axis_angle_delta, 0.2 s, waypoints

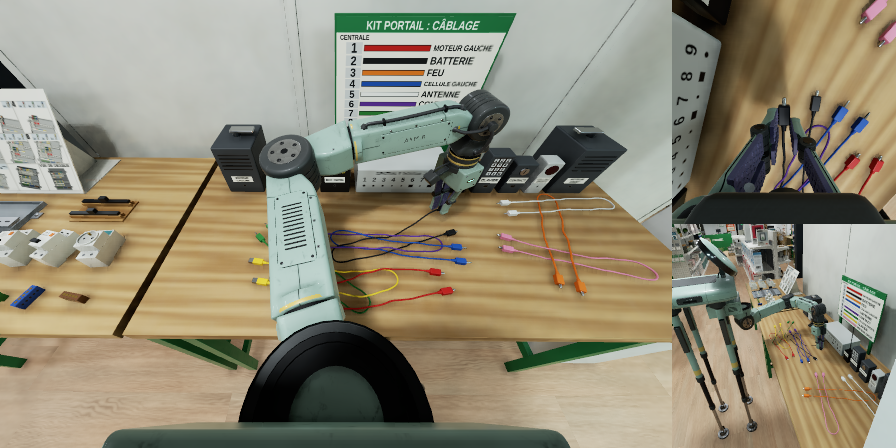R 660 -287 74, 3 -8 -100, -93 -38 0, 14. Base. Head 0 50. Camera 233 0 510, 64 0 -77, 0 -100 0

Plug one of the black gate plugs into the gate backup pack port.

position: 0.6 3.8 2.6; rotation: 0.01 0.03 1.00 9.5; gripper: 0.0
base: 0.0 0.0 0.0
